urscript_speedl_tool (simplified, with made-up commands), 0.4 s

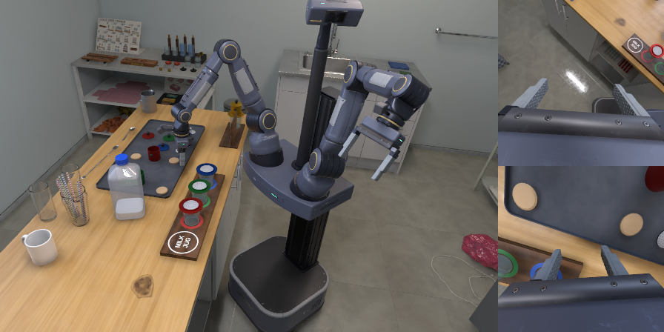R -248 897 1327, -4 100 -2, -27 1 96, 66. L 328 522 787, -47 83 -30, -54 0 84, 110. Base. Camera 992, 3 57 82, 100 -6 0

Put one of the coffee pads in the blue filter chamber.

right: speedl(in_tool([0.043, 0.200, 0.069, -0.02, -0.08, 0.43]), a=5)
right: rq_move(103)
left: speedl(in_tool([0.000, 0.001, 0.000, 0.00, 0.00, 0.00]), a=5)
left: rq_move(0)
set_base([0.000, 0.000, 0.000])
